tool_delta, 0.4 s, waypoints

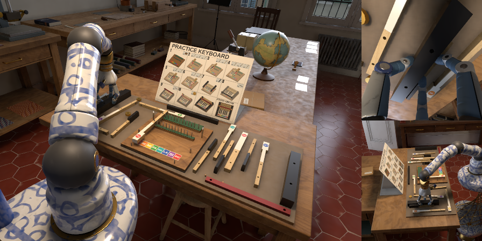R -307 540 977, 0 100 0, -88 0 47, 46, tips 0 -25 148, 28 19 148, -29 18 147. Base. Camera 585, 3 55 84, 100 -5 0

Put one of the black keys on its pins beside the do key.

R500479499500500500486t500523489i493483496m507483495 B500500500
